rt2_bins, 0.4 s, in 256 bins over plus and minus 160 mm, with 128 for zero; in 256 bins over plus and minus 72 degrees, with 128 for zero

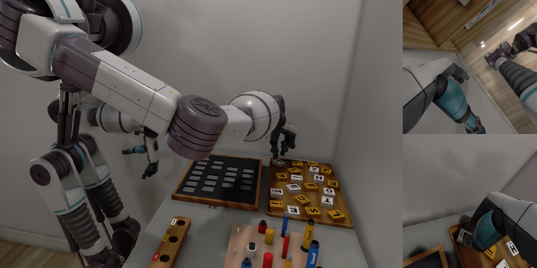R 683 262 880, -7 8 -99, 74 67 1, 7, tips 22 39 153, 24 78 155, 8 55 93. L 62 233 768, -77 10 -63, -63 -2 78, 119, tips 21 14 152, 30 -130 154, 6 -130 154. Base. Camera 603 -848 1374, -20 91 -36, 98 22 1

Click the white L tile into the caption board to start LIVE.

0 128 129 122 128 128 128 240 128 128 128 128 128 128 128 128 128 128 128 128 128 128 128 0 128 128 128 128 128 128 128 128 128 128 128 128
